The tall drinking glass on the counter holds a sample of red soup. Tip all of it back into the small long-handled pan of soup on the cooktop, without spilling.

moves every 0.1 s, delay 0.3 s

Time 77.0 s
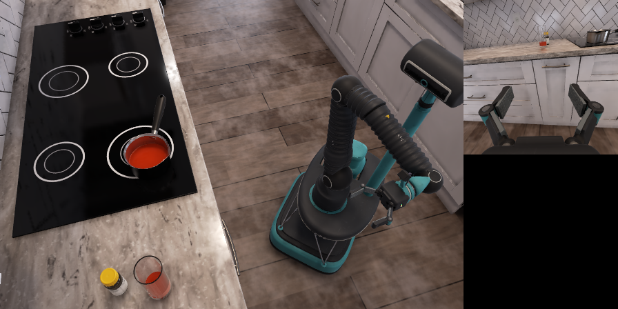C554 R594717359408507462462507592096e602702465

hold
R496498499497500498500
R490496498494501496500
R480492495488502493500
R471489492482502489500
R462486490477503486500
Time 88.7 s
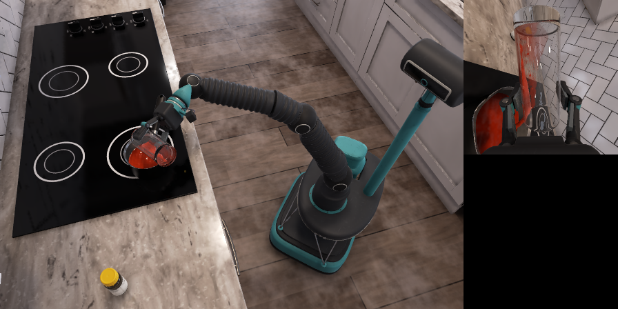C554 R442687396450516415458410508061e561712443

hold
hold
hold
hold
hold
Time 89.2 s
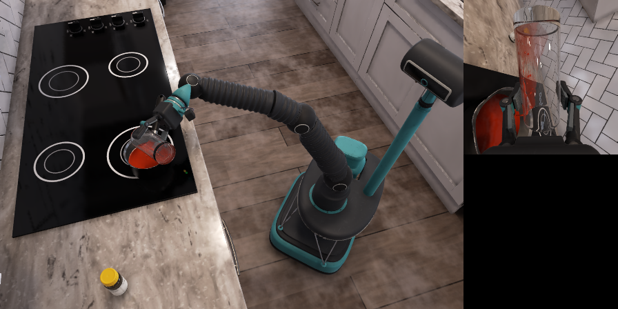C554 R441686396450515415457410510061e561713443

hold
hold
hold
hold
hold
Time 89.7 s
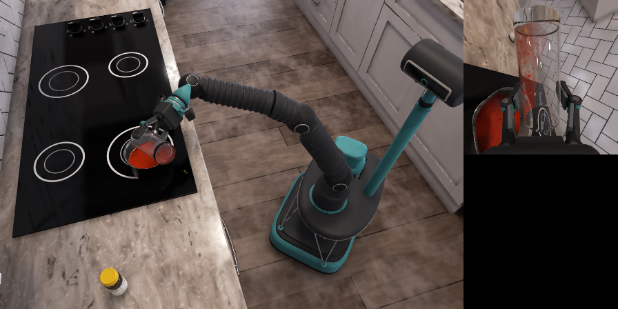C554 R441686396450515415457410510061e561713443

hold
hold
hold
hold
hold
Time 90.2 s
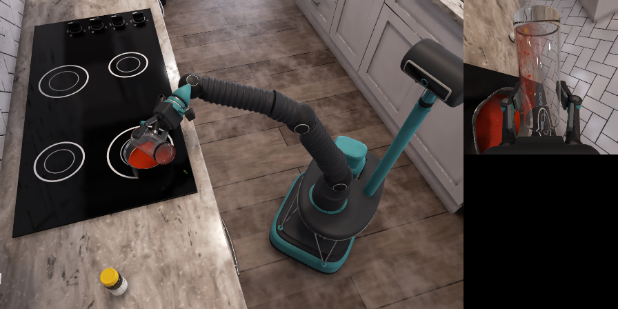C554 R441686396450515415457410510061e561713443

hold
hold
hold
hold
hold
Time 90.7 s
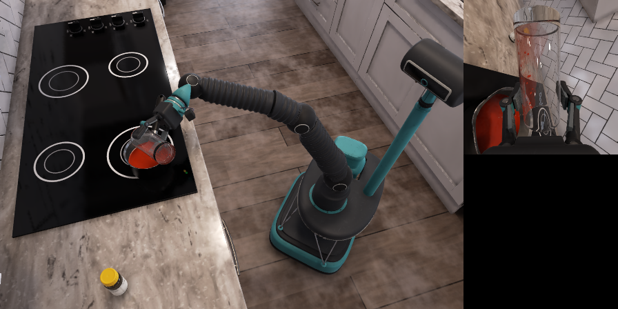C554 R441686396450515415457410510061e561713443

hold
hold
hold
hold
hold
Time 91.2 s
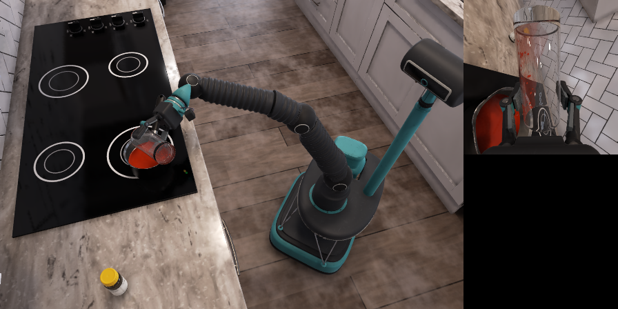C554 R441686396450515415457410510061e561713443

hold
hold
hold
hold
hold
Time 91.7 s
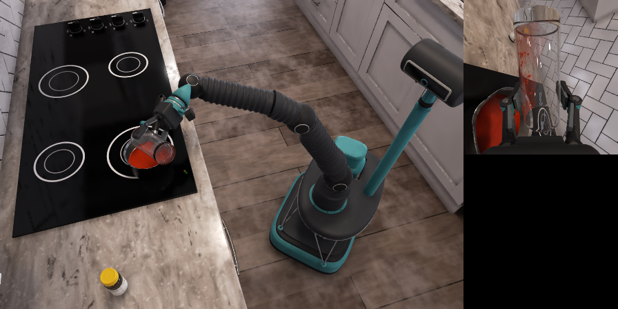C554 R441686396450515415457410510061e561713443

hold
hold
hold
hold
hold
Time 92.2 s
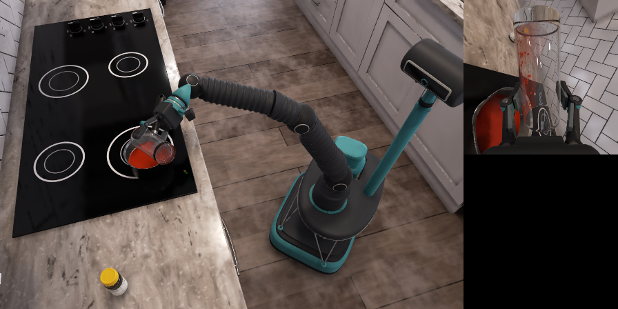C554 R441686396450515415457410510061e561713443

R502499498502500502500
R504497496504500504500
R507495492509500508500
R509494488513500512500
R511494484517499515500
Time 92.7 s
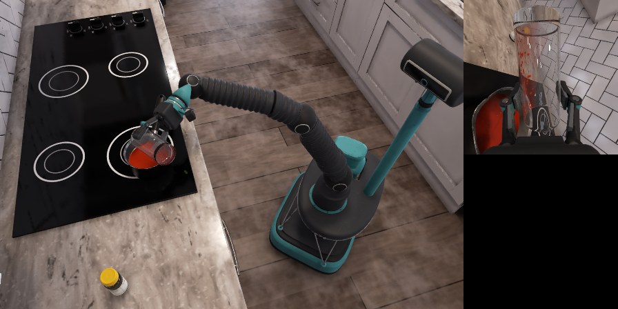C554 R442687396450516415458410508061e561713443

R511495483519499517500
R512494481520498518500
R511494480520498518500
R509494475520497518500
R508492470519496519500
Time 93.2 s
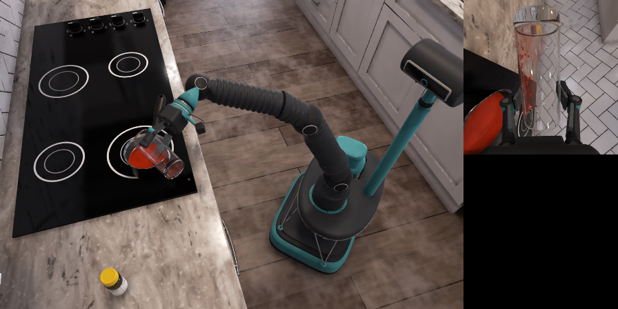C554 R447684388445526420484403480061e565710440

R507492463519496519500
R505492457519497519500
R504494452519496520500
R503497452518496520500
R502500452517496520500
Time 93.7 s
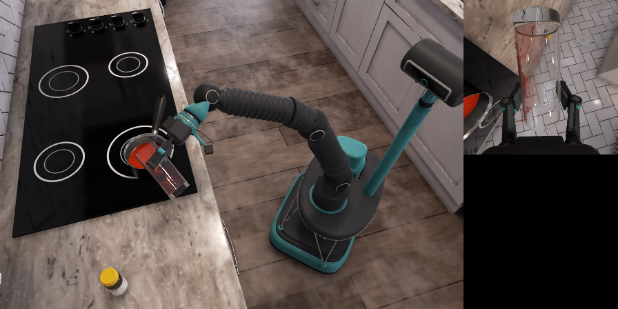C554 R451681372439533428518418446061e568709433

R502503451517496520500
R502504452517496521500
R501506452517496521500
R501508451516496521500
R501510449515496520500
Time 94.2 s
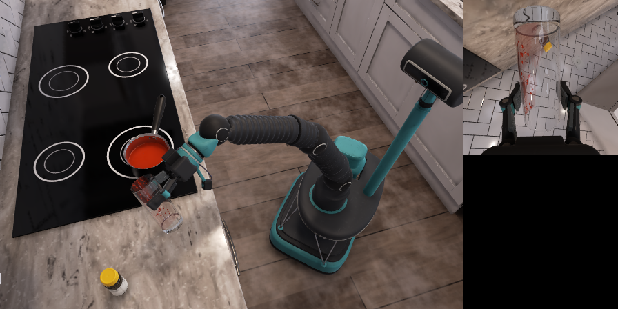C554 R452681346431532435548452426061e567712421

R503510449512496516500
R503512452509497512500
R503514459506497508500
R503516468503498505500
R502518478
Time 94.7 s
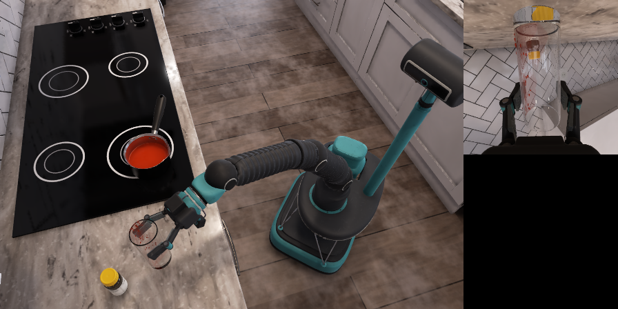C554 R453686320426525438563493422061e565717407

R502519487
R501518494
R501514498
R501509499
R501506500
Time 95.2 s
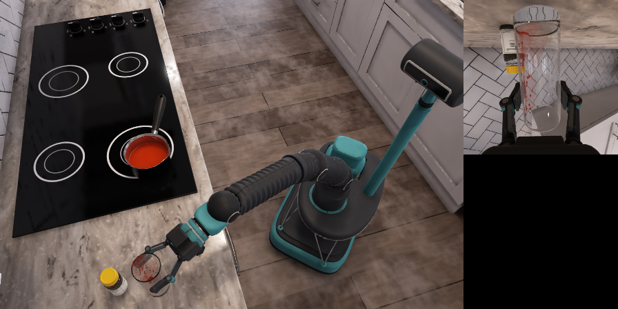C554 R454695307425522437564500424061e565720400

hold
hold
R500500500
hold
hold
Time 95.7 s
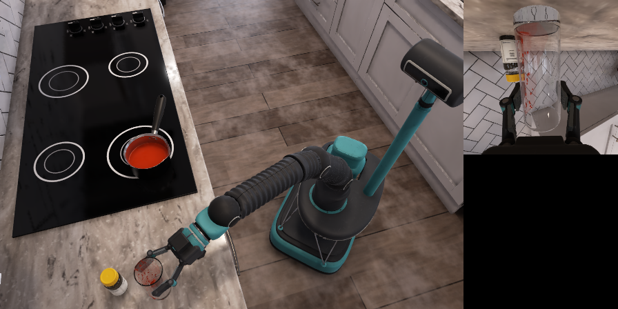C554 R454699306426522437564500424061e567718402

hold
hold
hold
R500500500501500501535
hold
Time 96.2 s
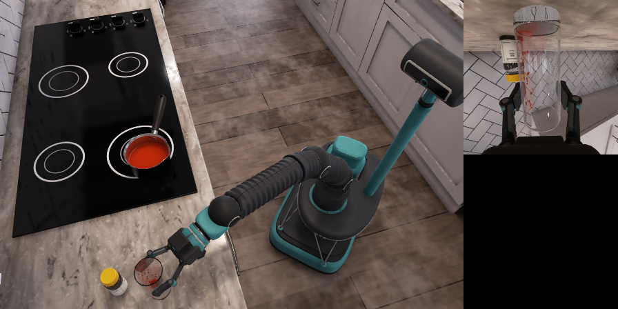C554 R454699306426522437564500424061e567719402

hold
R499501501500500500500
hold
R500500500
hold
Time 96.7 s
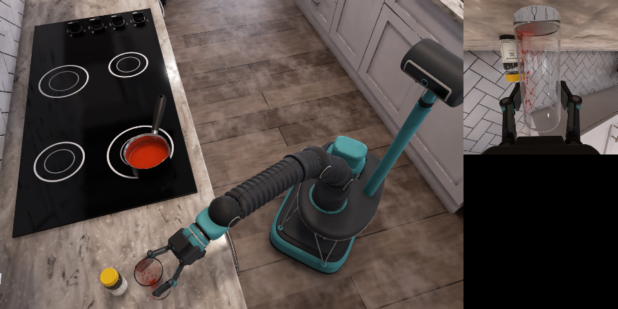C554 R454699306425522437565500424063e567718402

hold
R502499502
R506498504
R512495510
R520493516
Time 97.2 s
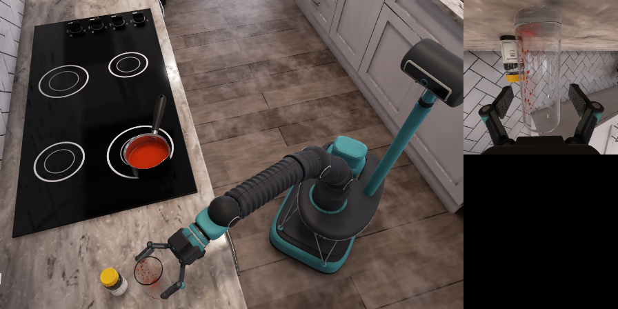C554 R454700306425522437565500424096e567718402

R527491523
R533490527
R533490528
R530491525
R523494519
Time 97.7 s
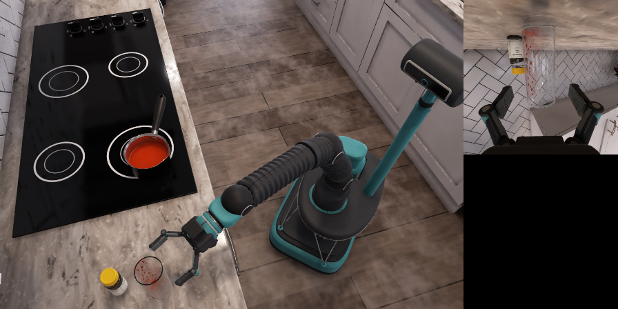C554 R464697314425522437565500424096e576711410

R515496513
R508498507
hold
hold
hold
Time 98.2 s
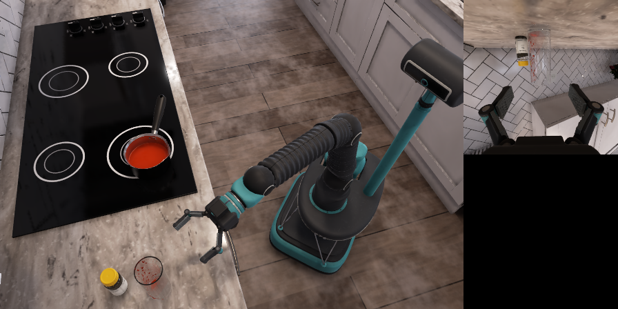C554 R476693325425522437565500424096e591703422

R500499500
hold
hold
hold
hold
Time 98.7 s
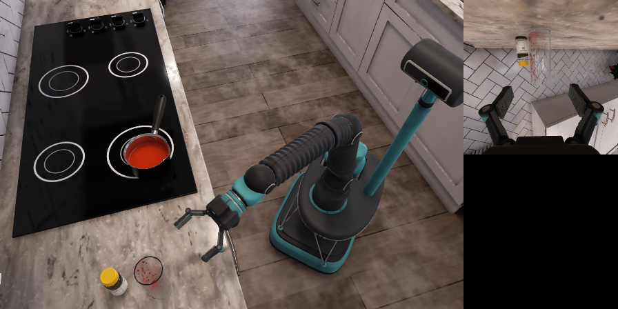C554 R476693325425522437565500424096e591702423

hold
hold
hold
hold
hold
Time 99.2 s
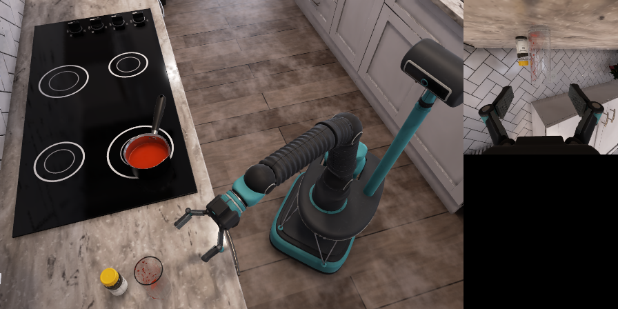C554 R476693325425522437565500424096e591702423

hold
hold
hold
hold
hold
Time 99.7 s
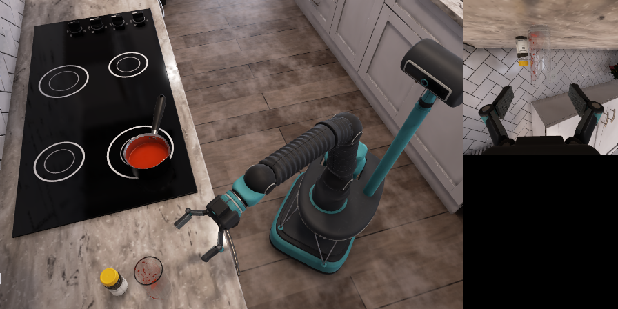C554 R476693325425522437565500424096e591702423

done
